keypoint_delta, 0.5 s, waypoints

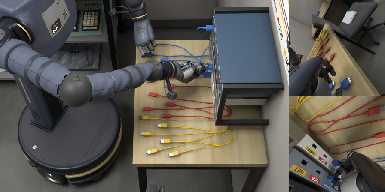R 182 1251 941, 92 -8 38, 2 99 17, 0, tips 14 39 124, 16 58 125, 7 46 63, -10 42 56, -22 42 51. L -22 1361 1111, 34 94 -1, 3 0 100, 19, tips 17 -23 106, 17 -71 107, 6 -44 74, -10 -40 66, -21 -39 60. Camera 1394, -2 84 55, 100 3 0

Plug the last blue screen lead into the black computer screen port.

R498499502501490496502510500t501482501i499515500m500499507r500499506l501498507 L503532496497500494496500503t500498500i500502500m500500500r500500499l499500500
